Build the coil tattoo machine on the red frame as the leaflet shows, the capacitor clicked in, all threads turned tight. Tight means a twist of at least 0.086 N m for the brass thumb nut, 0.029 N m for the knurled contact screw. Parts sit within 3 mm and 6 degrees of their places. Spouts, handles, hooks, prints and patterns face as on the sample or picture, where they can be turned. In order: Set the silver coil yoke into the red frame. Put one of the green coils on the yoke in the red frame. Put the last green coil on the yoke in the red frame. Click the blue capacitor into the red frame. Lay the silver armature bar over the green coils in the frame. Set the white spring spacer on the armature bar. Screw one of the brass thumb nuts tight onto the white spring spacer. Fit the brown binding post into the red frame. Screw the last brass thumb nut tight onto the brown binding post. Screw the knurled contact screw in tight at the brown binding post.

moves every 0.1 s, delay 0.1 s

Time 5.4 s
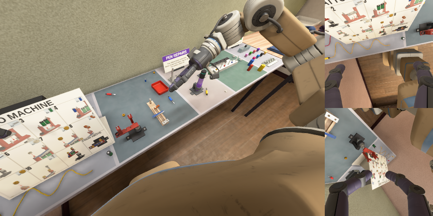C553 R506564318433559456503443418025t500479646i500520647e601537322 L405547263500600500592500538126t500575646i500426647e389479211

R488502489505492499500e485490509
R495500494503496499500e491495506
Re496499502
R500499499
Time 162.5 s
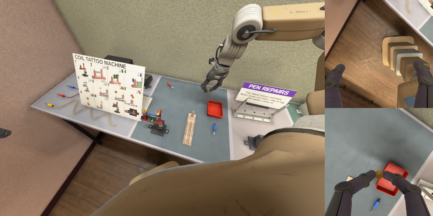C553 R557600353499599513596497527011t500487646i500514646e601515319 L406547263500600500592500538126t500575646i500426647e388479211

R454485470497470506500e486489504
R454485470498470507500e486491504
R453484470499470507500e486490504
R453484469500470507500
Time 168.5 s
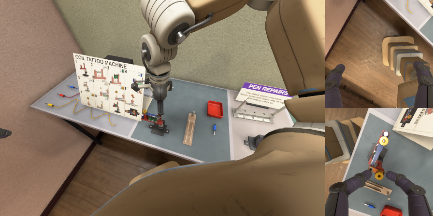C553 R497588315500600499490501600026t500478646i500521647e548498320 L406547263500600500592500538126t500575646i500426647e389479211

hold
R501498499t500506500i500495500
R501498499500501500500
Rt500506500i500495500
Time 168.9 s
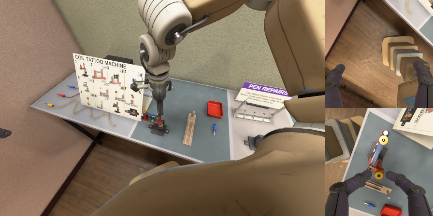C553 R497588315500600500490500600021t500481646i500519647e548498320 L406547263500600500592500538126t500575646i500426647e389479211

R502499500500502500500t500506500i500495500
R502499500500503500500t500506500i500495500
R501499499500508500500t500502499i500498499
R501499499501525500500t500506497i500492497
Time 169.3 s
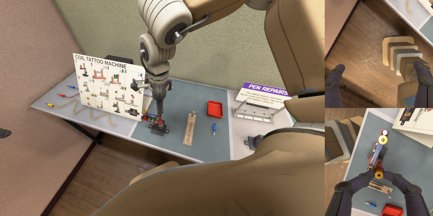C553 R497588315501600499494501600013t500486647i500515647e548498320 L406547263500600500592500538126t500575646i500426647e389479211

R501499500501544500500t500510495i500486494e500504502
R502499500500555501500t500513494i500482492
R502499499500557501500e501504503
R502499499500558500500e499498499
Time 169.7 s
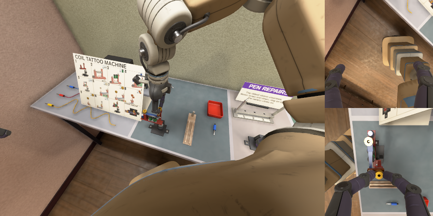C553 R497588315500600500552501585011t500487646i500514646e548500321 L406547263500600500592500538126t500575646i500426647e389479211

R501499499500558499500
R501498499500558500500
R502499499500558500500e500500500
R502499499501557500500
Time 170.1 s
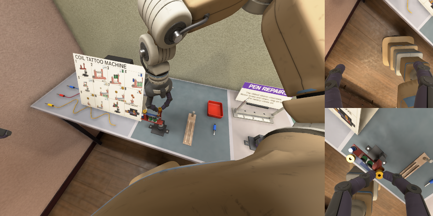C553 R497588315500600499598500520011t500487646i500514646e548500321 L406547263500600500592500538126t500575646i500426647e389479211

R501498499501557499500
R501499499500557500500e499500500
R501499499500558500500e500497498
R501498498500556500500
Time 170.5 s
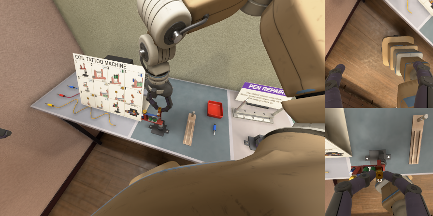C553 R497588315500600500582500442011t500487646i500514646e548499321 L406547263500600500592500538126t500575646i500426647e389479211

R501498498500556500500e500503502
R501499499500557500500e500498499
R501499499500557500500
R501498498500558500500
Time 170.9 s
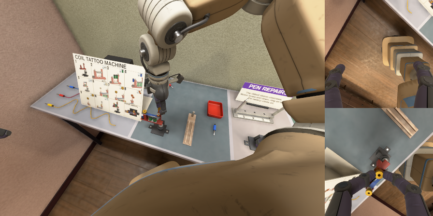C553 R497588315500600500515500401011t500487646i500514646e548500321 L406547263500600500592500538126t500575646i500426647e389479211

R501498499500557500500e499499500
R500499499500557500500
R500499499501558500500e499500500
R500499499500556500500e499498498
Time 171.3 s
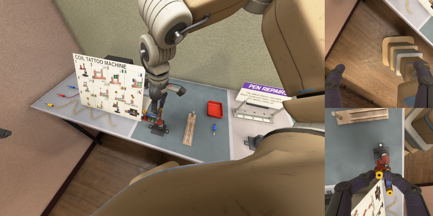C553 R497588315500600500439500421011t500486646i500514646e548500322 L406547263500600500592500538126t500575646i500426647e389479211

R500498499500556500500
R500498499500558500500e500502501
R500499499500558500500e500500500
R501498499500557500500e500498499
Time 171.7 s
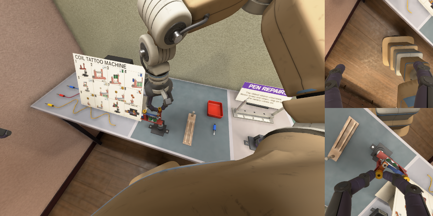C553 R497588315501600500401501489011t500486646i500514646e548500321 L406547263500600500592500538126t500575646i500426647e389479211

R501498499501558500500
R501499500501557500500
R501499500500554500500
R501498500500536501500
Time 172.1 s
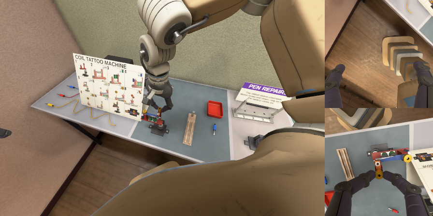C553 R497588315501600500423501564011t500486646i500514646e548502322 L406547263500600500592500538126t500575646i500426647e389479211

hold
hold
hold
R501498500500499500500t500507498i500491497
R501498500500498500500t500501500i500499500e498495497
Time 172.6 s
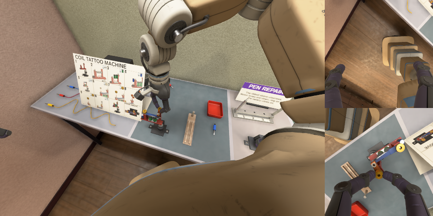C553 R497588315500600500439500579011t500486646i500514646e548502323 L406547263500600500592500538126t500575646i500426647e389479211

R501498499500495500500t500498500i500502500e498492495
R501497499500494500500t500496499i500504500e498492495
R499498501500495500500t500494499i500506500
R497498503500496500500
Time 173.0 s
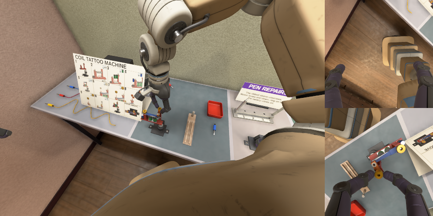C553 R497588315500600500434500575018t500482646i500517646e548500321 L406547263500600500592500538126t500575646i500426647e389479211

R494499500500490500500i500503500
R490499497500481500500
R488499495500476500500t500501500
R489499496501475501500
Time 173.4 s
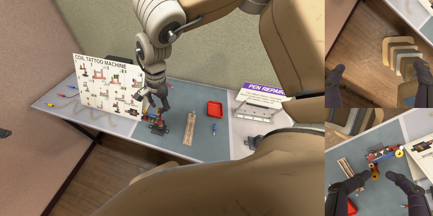C553 R493588315501600499421501561028t500476646i500521646e543499320 L406547263500600500592500538126t500575646i500426647e389479211

R490499499500475501500
R492499501500475500500t500504499
R494499503500475500500t500505499e492496494
R498499505501475500500e496495495
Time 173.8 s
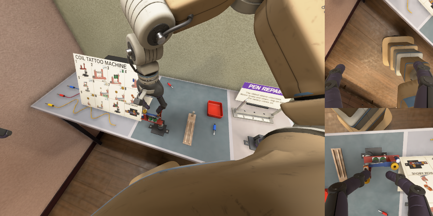C553 R489588315501600499405501531026t500478646i500521646e540498318 L406547263500600500592500538126t500575646i500426647e389479211

R502499506501475501500e500498498
R504499504500474501500e502500501
R506499502500474500500t500499500
R508499500500475500500t500497501
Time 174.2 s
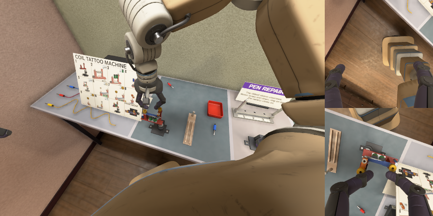C553 R489587317500600500400500495022t500482645i500521646e541497317 L406547263500600500592500538126t500575646i500426647e389479211

R511499498500475500500
R513499497500475500500t500494502
R514499494500475500500t500493502
R514500491500475499500t500492502
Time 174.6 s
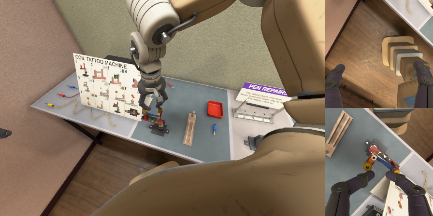C553 R492587317500600501408500460021t500483645i500521646e545495317 L406547263500600500592500538126t500575646i500426647e389479211

R513500487500475499500t500494502
R510500486500475500500e504494497
R507499487499475500500
R505499488499475500500t500501499
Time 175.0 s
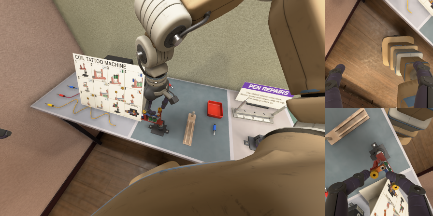C553 R496588312500600501428501431030t500474647i500521646e546493316 L406547263500600500592500538126t500575646i500426647e389479211

R503499488500475500500t500502499 L501499500
R501499489500476500500t500504499
R498499490500476500500t500505499
R495499492500475500500t500506498
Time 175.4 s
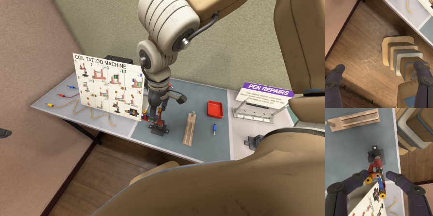C553 R497588308501600500456501410031t500473647i500521646e545492315 L406547263500600500592500538126t500575646i500426647e389479211

R493498496500475501500t500507498
R492498501500474501500e495497495
R495499504500475500500e497496495
R499499505500475500500t500499501e498497497
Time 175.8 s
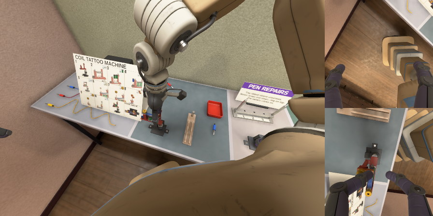C553 R495588307500600500491500400022t500482645i500521646e544490313 L405547263500600500592500538126t500575646i500426647e389479211

R502499507500475500500t500498501e501498499
R504499509500475500500t500497501
R506499510500475500500t500495501
R509499511500475500500t500494502
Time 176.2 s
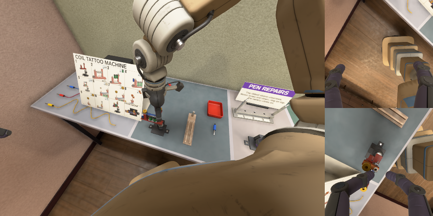C553 R495588310500600500526500404021t500483645i500521646e544490313 L406547263500600500592500538126t500575646i500426647e389479211

R512499510500476500500t500494502
R514500508500475500500t500496501
R515500506500475500500
R515499504500475500500
